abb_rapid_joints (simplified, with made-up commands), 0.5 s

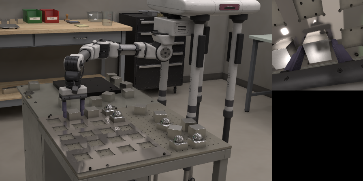R joints 7 94 -93 62 -84 89 -35, 836 271 26, 0 1 -100, 100 -1 0, 66. Torso joints 541. Base. Camera 1340 1790 619, -45 -85 -29, -89 46 4
MoveAbsJ [6.6,94.5,-92.6,61.7,-84.4,89.1,-34.7], v10, fine, tool0;
g_MoveTo 65.7;
Set_torso [541.5];
Set_base [0.0,0.0,0.0];

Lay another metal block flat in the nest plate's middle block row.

MoveAbsJ [10.4,97.3,-90.9,63.8,-82.6,91.7,-36.1], v100, fine, tool0;
Set_base [-0.2,0.0,0.0];
